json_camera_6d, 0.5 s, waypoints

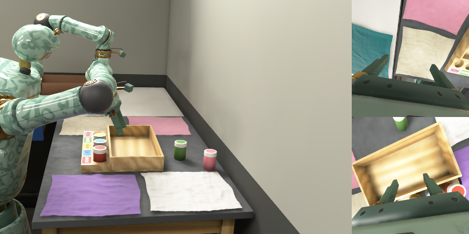R -193 40 1468, 33 90 28, 1 30 -95, 66. L -320 -145 1819, -6 95 29, 19 30 -94, 110. Base. Camera 585, 6 -95 -29
{"right": {"position": [-0.193, 0.040, 1.468], "rotation": [0.943, -0.320, -0.087, 0.013, 0.296, -0.955], "gripper": 0.066}, "left": {"position": [-0.320, -0.145, 1.819], "rotation": [0.981, 0.002, 0.195, 0.186, 0.299, -0.936], "gripper": 0.110}, "base": [0.000, 0.000, 0.000]}

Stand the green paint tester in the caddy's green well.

{"right": {"position": [0.011, 0.058, 1.471], "rotation": [0.993, -0.066, -0.096, -0.073, 0.284, -0.956], "gripper": 0.066}, "left": {"position": [-0.320, -0.144, 1.819], "rotation": [0.981, 0.002, 0.195, 0.186, 0.300, -0.936], "gripper": 0.110}, "base": [0.000, 0.000, 0.000]}
